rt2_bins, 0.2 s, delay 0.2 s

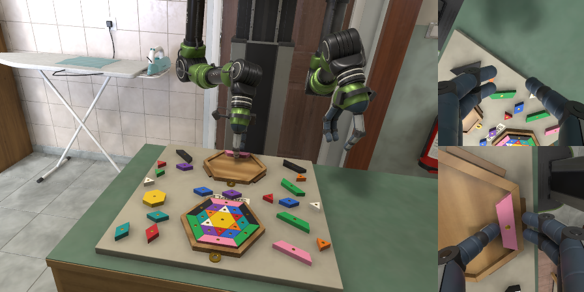R 329 -37 877, -17 1 -99, -99 3 17, 27, tips 0 -23 145, 12 22 147, -12 22 147. L 424 232 989, 0 0 -100, 85 52 0, 35, tips 0 27 146, 12 -25 146, -12 -25 146. Base. Camera 1164 6 1307, -89 -11 -45, -15 99 5

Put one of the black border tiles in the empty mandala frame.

0 129 122 136 128 128 124 200 128 128 128 128 128 128 128 128 128 127 123 127 128 128 124 184 128 128 128 128 128 128 128 128 128 128 128 128
